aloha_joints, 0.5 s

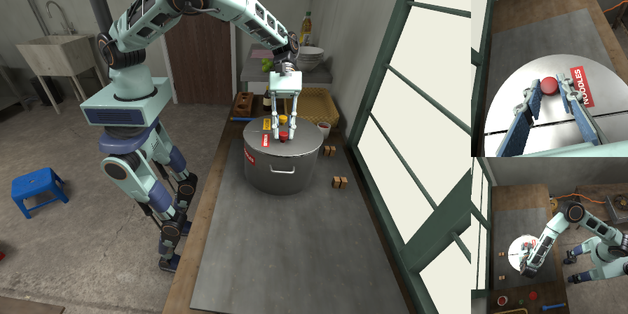R joints 34 60 59 98 -89 94 -36, 547 -153 217, 0 -71 -71, -100 0 -1, 28. Torso joints 424. Base. Camera 462 -736 587, -8 78 -63, 100 9 -3
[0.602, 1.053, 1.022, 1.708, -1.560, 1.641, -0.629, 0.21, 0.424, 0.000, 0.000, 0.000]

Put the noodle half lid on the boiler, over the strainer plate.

[0.593, 1.064, 1.011, 1.704, -1.566, 1.636, -0.627, 0.00, 0.424, 0.000, 0.000, 0.000]
